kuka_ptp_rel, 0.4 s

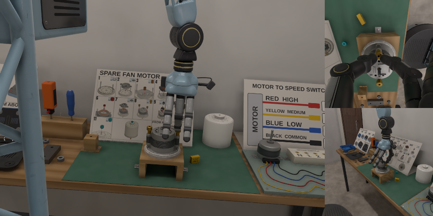R joints 17 58 -14 111 -135 -17 -68, 565 -278 951, -1 0 -100, -100 2 1, 4, tips 0 -15 175, 30 114 166, 0 12 177, -30 119 162. Torso joints 794. Base. Camera -286 -278 1285, 95 6 -32, 9 -99 6

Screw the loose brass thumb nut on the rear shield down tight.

PTP_REL {A1 -4.00, A2 1.18, A3 -4.88, A4 -0.22, A5 9.52, A6 -3.39, A7 16.53}
GRIP(0.0)
